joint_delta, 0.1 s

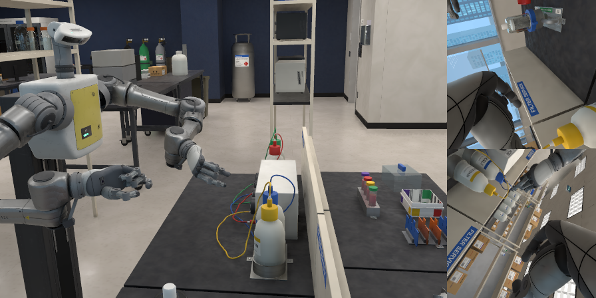R joints -28 60 18 114 -16 14 -6, 521 -549 409, 95 -32 -2, 32 94 10, 19, tips 16 26 122, 17 75 123, 7 47 80, -11 44 71. L joints 76 18 -89 96 -1 -54 19, 663 -206 317, 90 2 -43, -1 100 2, 46, tips 12 -8 133, 16 -94 134, 7 -47 80, -11 -44 71. Torso joints 827. Base. Camera 865 -1472 772, -15 95 -27, 99 15 -3

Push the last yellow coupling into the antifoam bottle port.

R500501500500500499501499t500501500i500500500m500500500r500500500 L501495497591502403500499t500500500i500500500m500500500r500500500
